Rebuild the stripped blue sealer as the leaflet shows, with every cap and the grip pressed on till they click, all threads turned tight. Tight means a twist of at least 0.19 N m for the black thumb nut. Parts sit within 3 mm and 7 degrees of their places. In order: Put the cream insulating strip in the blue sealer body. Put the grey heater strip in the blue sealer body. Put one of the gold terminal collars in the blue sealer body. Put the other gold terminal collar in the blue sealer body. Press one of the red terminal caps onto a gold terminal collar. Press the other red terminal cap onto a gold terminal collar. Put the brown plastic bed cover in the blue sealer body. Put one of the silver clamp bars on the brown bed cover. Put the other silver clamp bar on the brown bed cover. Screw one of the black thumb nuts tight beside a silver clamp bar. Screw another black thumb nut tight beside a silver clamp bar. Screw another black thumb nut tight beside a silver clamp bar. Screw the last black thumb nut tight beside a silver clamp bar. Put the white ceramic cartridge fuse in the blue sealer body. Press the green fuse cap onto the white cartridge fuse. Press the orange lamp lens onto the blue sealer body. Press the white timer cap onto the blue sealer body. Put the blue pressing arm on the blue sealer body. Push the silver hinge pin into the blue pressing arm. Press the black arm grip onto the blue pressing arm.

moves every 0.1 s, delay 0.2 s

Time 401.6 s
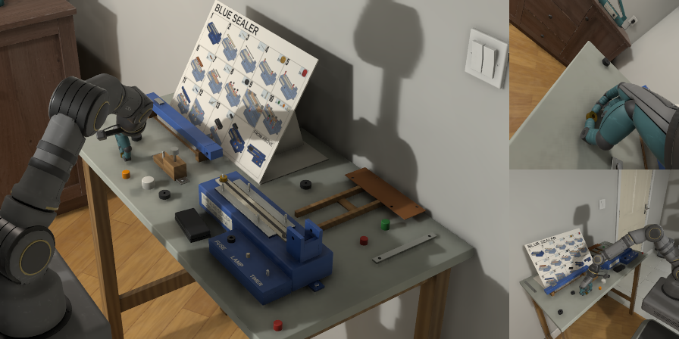C532 R425755661500600500464500593005t515526590i515550592m506537555e425673569

R501482499500502500500
R505468495500505500500
R512456488500509500500
R522453477500513500500
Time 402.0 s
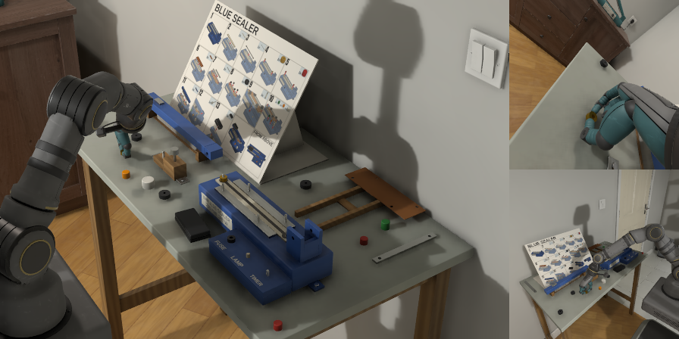C532 R425752661500600500465500594005t514525590i515550592m506537556e425672569

R532457467500516500500
R539466458500517500500
R544476453499518500500
R546484451499518500500i501497498
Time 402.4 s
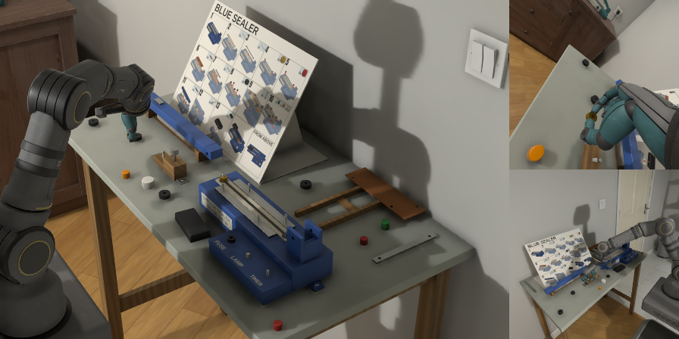C532 R433737654500600500480500598005t514525590i515550592m506537556e420664560

R548490450499517500500t501503499i501496498
R549495449500516500500
R549498449500515500500t501502499i500498499
R549499449500515500500
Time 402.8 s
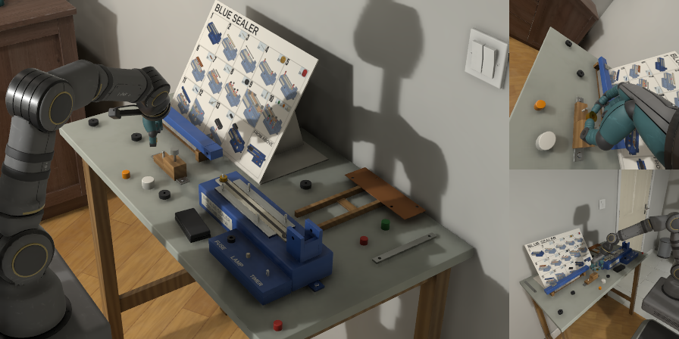C532 R449732637500600500501500600005t515525590i516549592m506537556e415658548

R549499449499514500500
R549499449499514500500t500502499
R548500448500515500500
R548500448500516500500
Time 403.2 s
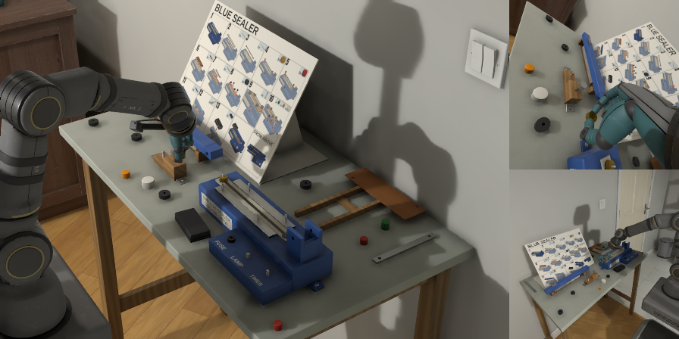C532 R467732618500600500520500598005t515525590i515550592m506537556e412656541

R549500449500517500500
R549500449499518500500
R549500449499517500500
R548500449500515500500
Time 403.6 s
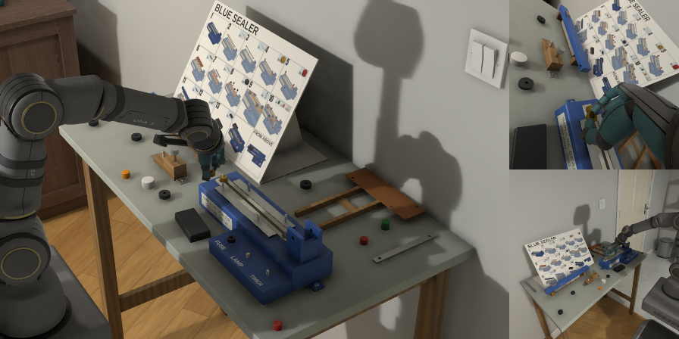C532 R482732603500600500536500593005t515525590i515550592m506537556e413656539

R548500449500512500500
R548500449500511500500
R548500449499511500500t500503499i500497499
R545501452499511499500
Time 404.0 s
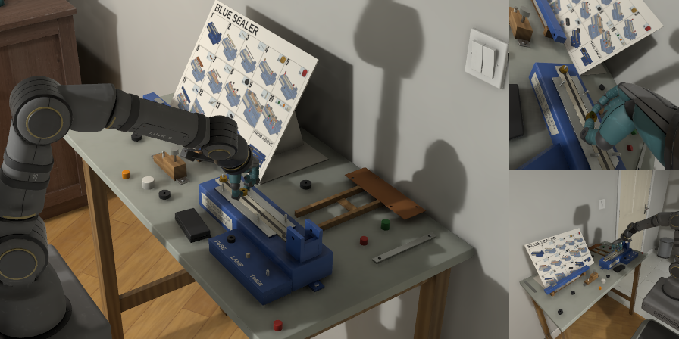C532 R498732585499600500552500586005t515525590i515550592m506537556e418657537

R540502457500511499500t501504498i501496498m500500499
R531506467500510499500m500500498
R520510478
R510510489500504500500t500505498i500495498m500500498
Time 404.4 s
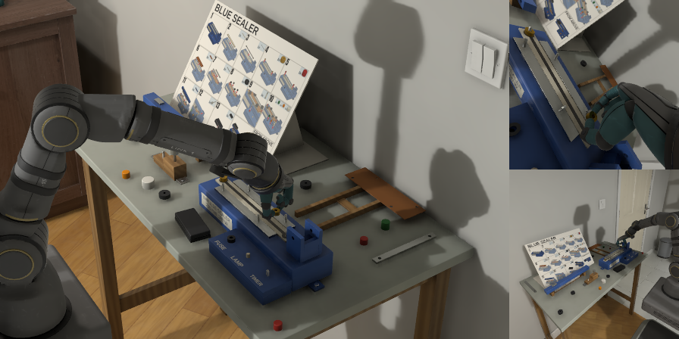C532 R513732570500600500562500578005t515526590i515549592m506537556e425660536

Rt500503499i500496499
R502503499i500497499m500500501
hold
Rm500500503
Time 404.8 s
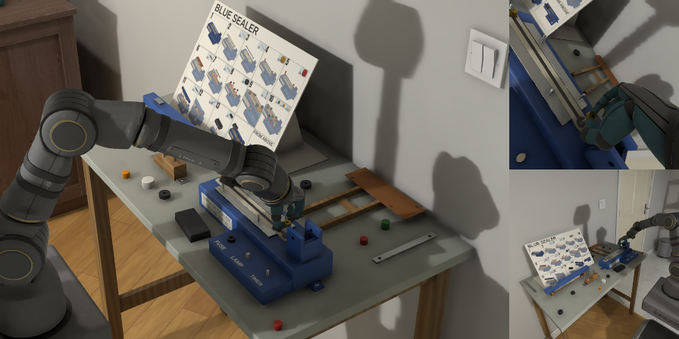C532 R517735566500600500566500575005t515526590i515549592m506537554e429661535

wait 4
R500500501
hold
hold
R500501500
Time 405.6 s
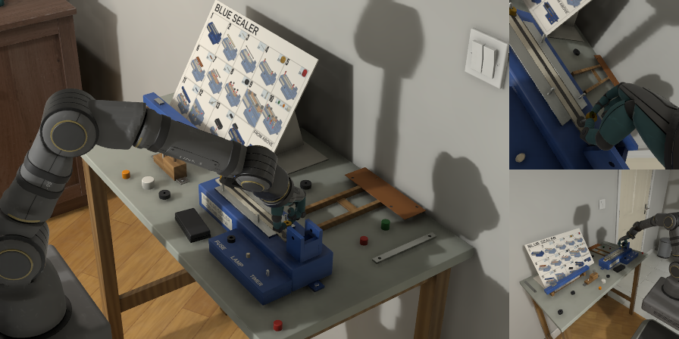C532 R517735566500600500566500575005t515526590i515550592m506537557e429662535

R500502500
R500504500
R500504500
R500506499
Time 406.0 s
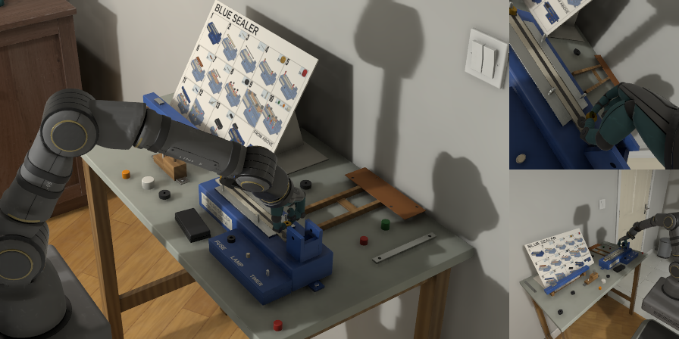C532 R517736566500600500566500575005t515526590i515550592m506537557e429662535

R500507499
R500508500
R501508500
R500507500
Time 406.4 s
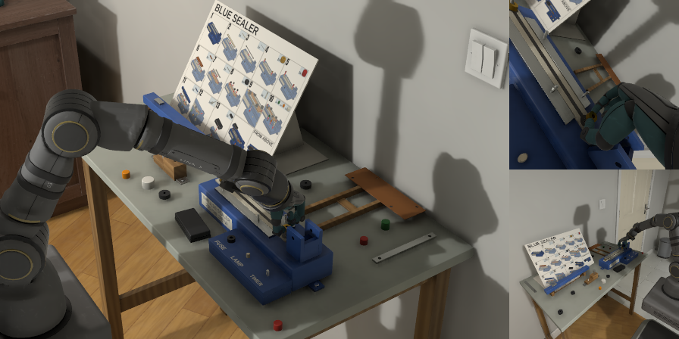C532 R517738566500600500566500575005t515526590i515550592m506537557e430662535

R500506500
R500504500
hold
hold
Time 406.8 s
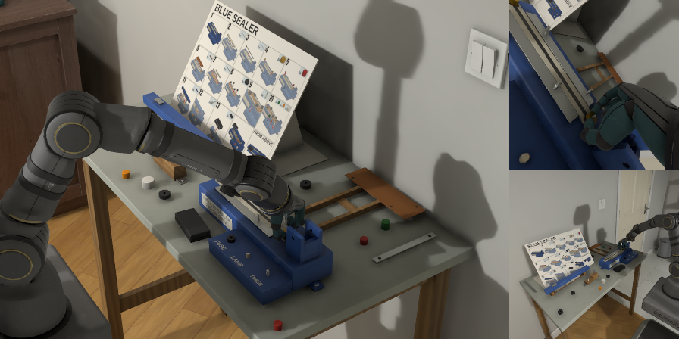C532 R517740566500600500566500575005t515526590i515550592m506537557e431662535

hold
Rt500501500i500498499
Rt500499500i500499500
Ri500501500
Rt500498500i500502500
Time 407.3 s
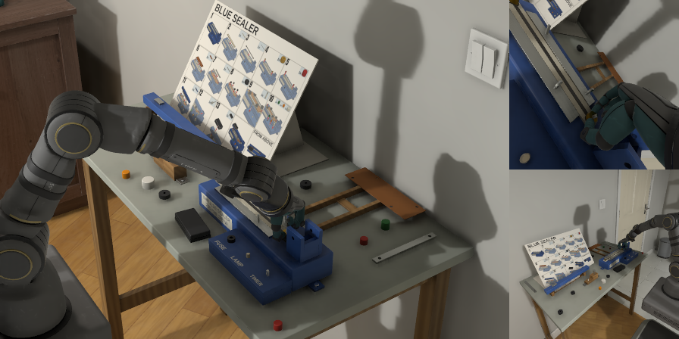C532 R517740566500600500566500575005t515526590i515550592m506537557e431662535

Rt500498500i500503500
Rt500497500i500503500
Rt499495500i499507500m500500502
Rt499497500m500499504
hold
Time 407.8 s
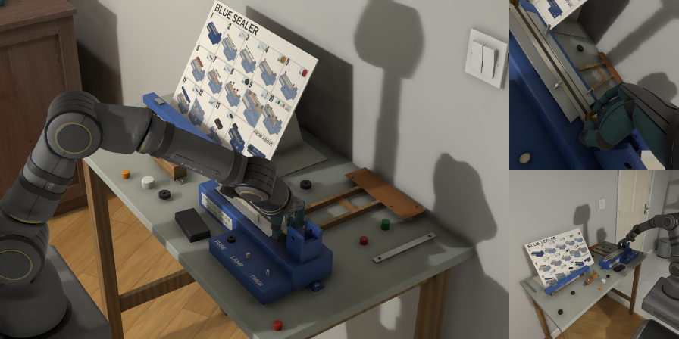C532 R517741566500600500566500575010t515523590i515553592m506537557e431662535

Rm499500503
hold
Rm500500502
hold
hold
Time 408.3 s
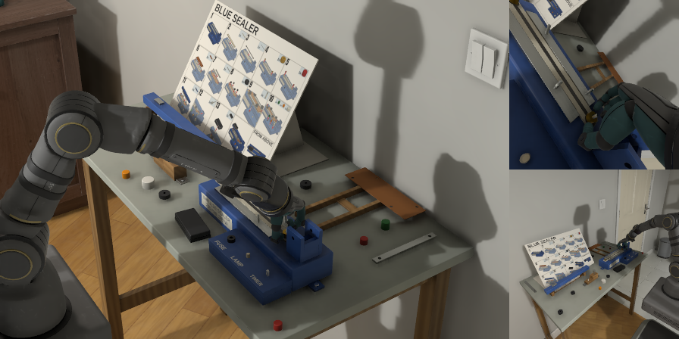C532 R517740566500600500566500575015t514520590i514558592m505537562e431662535

R500490500
R499479498500499500500
R494471492500497500500
R486470483500495500500
R475476471500493500500
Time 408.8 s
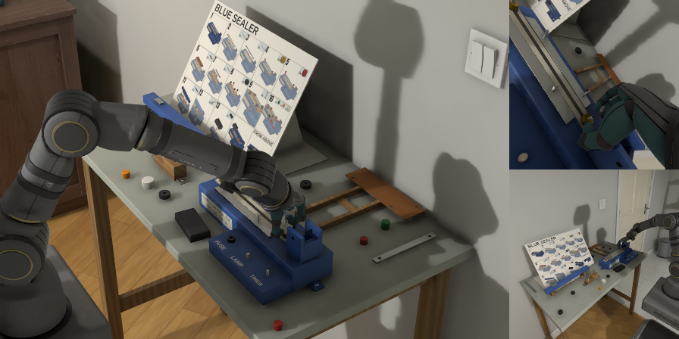C532 R516735565500600500565500576015t514520590i514558592m506537563e429661535

R467484460500492500500
R466492451500492500500
R471497445500491501500
R486499440500491501500
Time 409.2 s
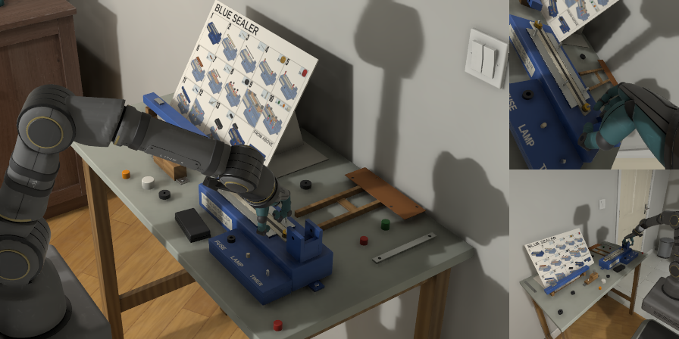C532 R507729553501600500559499581015t514520590i514558592m506537563e420657532

R501501439500491501500
R516503440500491500500
R525507444500492500500
R526516453500492500500
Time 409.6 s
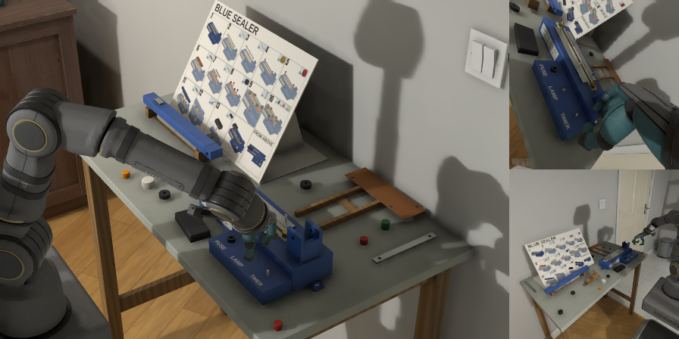C532 R505729533500600500550500587015t514520590i514558592m506537563e423659527

R522527463499493500500e539524486
R514536477499494500500
R507539490
R502534497
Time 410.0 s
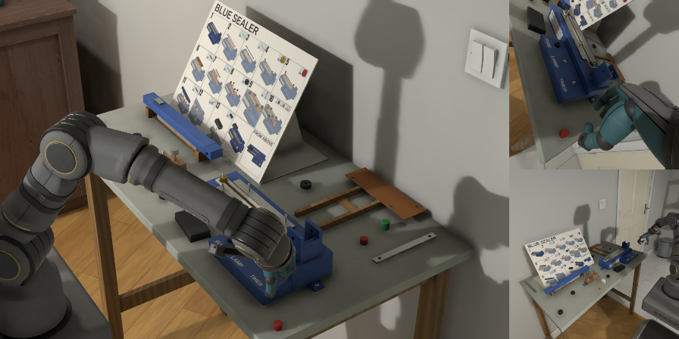C532 R513736519500600500542500591015t514520590i514558592m506537563e436666522

R500526500
R500515500500500500500
hold
hold
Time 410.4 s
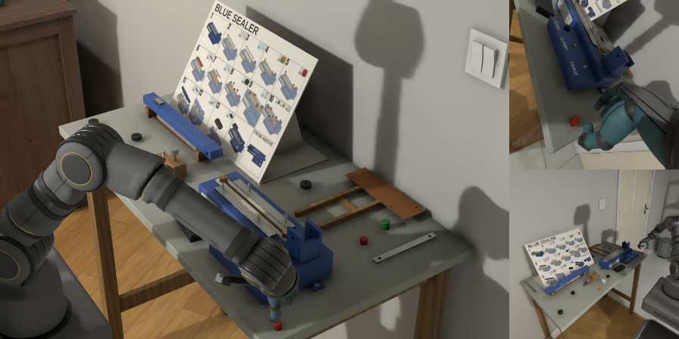C532 R513746518500600500541500591015t514520590i514558592m506537563e439669521

hold
R498509501
R496518502
R495523502
R497521502
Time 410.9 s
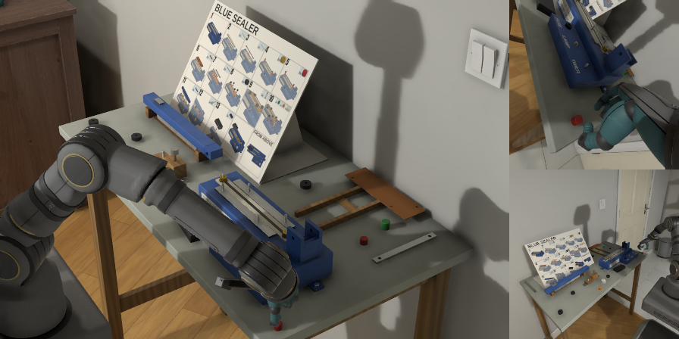C532 R513747518500600500541500591015t514520590i514558592m506537563e440669521

R498514501
hold
hold
hold
